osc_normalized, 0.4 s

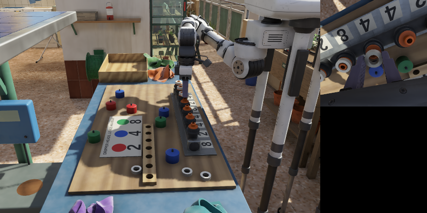R 506 91 132, -1 0 -100, 10 100 0, 31. Base. Camera 576 1125 548, 3 -91 -42, -100 -3 0

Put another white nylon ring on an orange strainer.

[0.006, -0.003, -0.093, 0.000, 0.000, 0.000, 0.55, 0.000, 0.000, 0.000]
